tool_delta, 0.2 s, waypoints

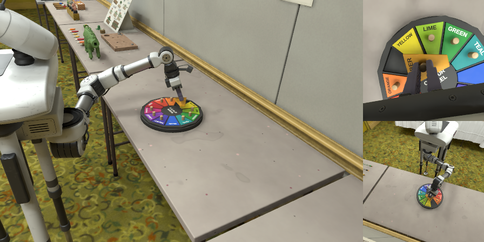R 22 626 1226, 33 94 3, 13 -1 -99, 12. Base. Camera 715, 2 53 85, 100 -4 0

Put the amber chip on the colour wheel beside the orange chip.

R503453509488500537488 B500500500
